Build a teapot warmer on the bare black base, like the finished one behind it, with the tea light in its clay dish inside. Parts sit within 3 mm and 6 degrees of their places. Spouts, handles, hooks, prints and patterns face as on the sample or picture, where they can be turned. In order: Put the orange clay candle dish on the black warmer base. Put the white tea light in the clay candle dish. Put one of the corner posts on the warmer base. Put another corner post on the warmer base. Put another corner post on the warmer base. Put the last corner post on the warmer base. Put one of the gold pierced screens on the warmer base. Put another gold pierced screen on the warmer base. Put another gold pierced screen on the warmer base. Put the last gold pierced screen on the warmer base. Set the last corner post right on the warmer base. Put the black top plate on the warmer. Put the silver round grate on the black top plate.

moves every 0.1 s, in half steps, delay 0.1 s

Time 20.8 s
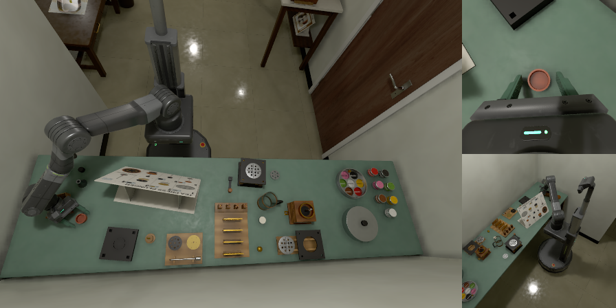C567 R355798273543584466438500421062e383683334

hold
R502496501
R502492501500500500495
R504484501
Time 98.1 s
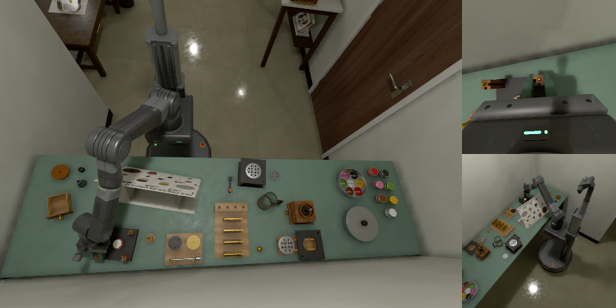C567 R388784231495584445400500508019e424669320

R503518500
R501518498
R501518498
R501514498
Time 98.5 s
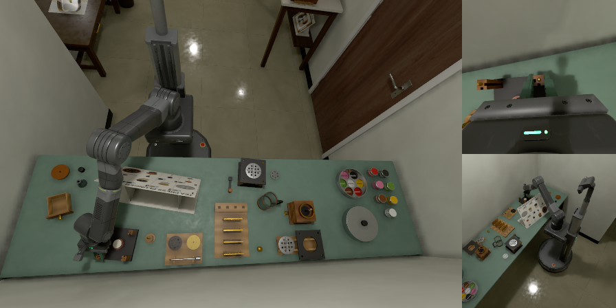C567 R388786231495584445400500508019e424670319

R503514500
hold
hold
R501518498
R501522496500500500500
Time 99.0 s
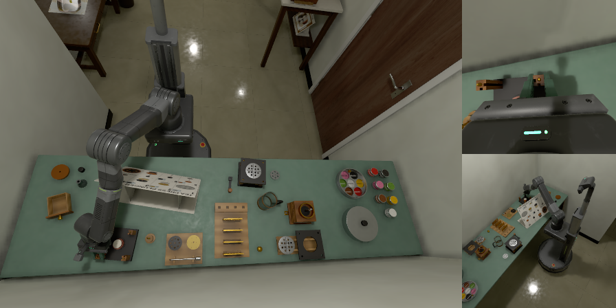C567 R388786230495583445400500508019e423671319

hold
hold
hold
hold
R502506501
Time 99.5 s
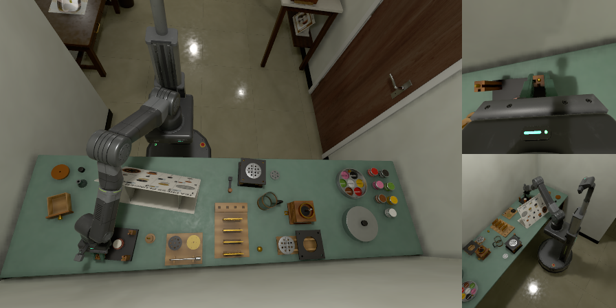C567 R388787230495583444400500508019e423671318

R502500501500502500514
R502498501
R502498501500500500500
hold
